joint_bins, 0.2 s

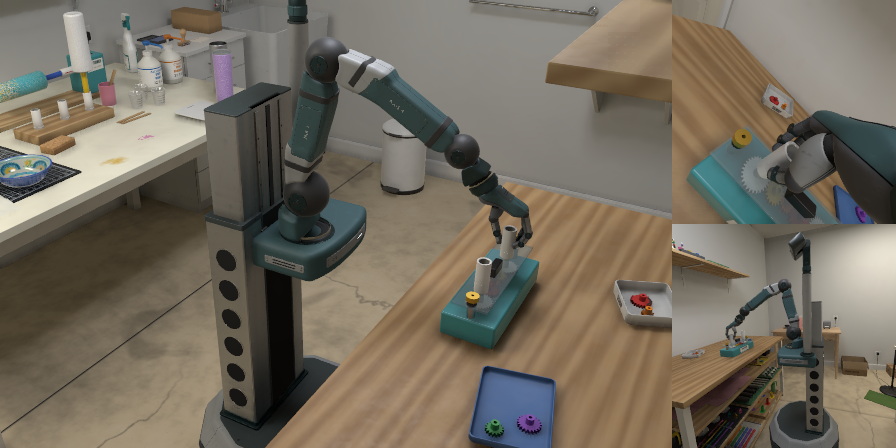R joints -6 3 121 17 2, 546 72 136, 3 2 -100, 100 9 3, 19, tips 15 29 124, 27 63 125, 5 64 124. Torso joints 485. Base. Camera 862 -1313 925, -42 77 -48, 88 48 0

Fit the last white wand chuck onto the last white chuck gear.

128 125 126 134 128 13 128 127 129 128 129 129 128 128 128 128 128 128 128
